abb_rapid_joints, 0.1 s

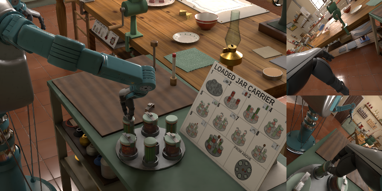R joints 48 103 -72 88 143 -68 -111, 286 -531 122, 0 0 -100, 25 97 0, 5, tips 15 33 124, 15 61 125, 7 45 63. L joints 15 15 11 132 11 -105 10, 435 333 137, 0 0 -100, -97 -23 0, 96, tips 15 12 123, 21 -106 124, 4 -106 125. Torso joints 299. Base. Camera -605 -1576 1036, 58 63 -52, 73 -68 -1
T_ROB_R: MoveAbsJ [48.0,102.5,-72.4,87.8,143.2,-67.5,-111.0], vmax, fine, tool0;
T_ROB_R: g_MoveTo 5.3;
T_ROB_R: Set_thumb [15.0,32.5,124.0];
T_ROB_R: Set_index [15.5,60.9,125.0];
T_ROB_R: Set_middle [6.9,44.6,63.1];
T_ROB_L: MoveAbsJ [15.0,14.9,11.5,132.2,11.0,-104.5,10.5], vmax, fine, tool0;
T_ROB_L: g_MoveTo 96.0;
T_ROB_L: Set_thumb [15.2,12.0,123.1];
T_ROB_L: Set_index [21.2,-105.7,124.2];
T_ROB_L: Set_middle [4.1,-106.2,125.3];
Set_torso [298.8];
Set_base [0.0,0.0,0.0];

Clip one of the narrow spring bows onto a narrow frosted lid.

T_ROB_R: MoveAbsJ [48.0,103.1,-72.7,88.3,143.8,-66.5,-110.2], vmax, fine, tool0;
T_ROB_R: g_MoveTo 0.0;
T_ROB_R: Set_thumb [16.0,41.3,121.7];
T_ROB_R: Set_index [16.4,52.2,122.3];
T_ROB_R: Set_middle [6.9,44.7,63.1];
T_ROB_L: MoveAbsJ [14.9,14.9,11.5,132.2,11.0,-104.5,10.5], vmax, fine, tool0;
